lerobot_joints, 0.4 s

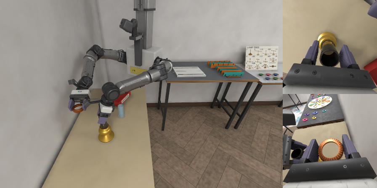R joints 114 0 -139 56 8 -4 -47, 798 43 221, 81 52 -29, 54 -84 -1, 59. L joints 108 17 -117 50 -57 62 -16, 747 148 155, 31 -27 -91, -66 -75 0, 54. Torso joints 187. Camera 1109 610 679, -72 -41 -56, -50 87 0
{"right_j1.pos": 114.3, "right_j2.pos": -0.1, "right_j3.pos": -138.6, "right_j4.pos": 55.6, "right_j5.pos": 8.4, "right_j6.pos": -3.6, "right_j7.pos": -46.9, "right_grip.pos": 63, "left_j1.pos": 107.9, "left_j2.pos": 17.5, "left_j3.pos": -116.8, "left_j4.pos": 49.9, "left_j5.pos": -56.7, "left_j6.pos": 62.2, "left_j7.pos": -16.0, "left_grip.pos": 57, "t1.pos": 186.6}

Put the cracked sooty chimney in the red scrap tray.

{"right_j1.pos": 114.3, "right_j2.pos": -0.1, "right_j3.pos": -138.6, "right_j4.pos": 55.6, "right_j5.pos": 8.4, "right_j6.pos": -3.6, "right_j7.pos": -46.9, "right_grip.pos": 49, "left_j1.pos": 107.8, "left_j2.pos": 17.4, "left_j3.pos": -116.7, "left_j4.pos": 49.8, "left_j5.pos": -56.7, "left_j6.pos": 62.2, "left_j7.pos": -16.0, "left_grip.pos": 36, "t1.pos": 186.6}
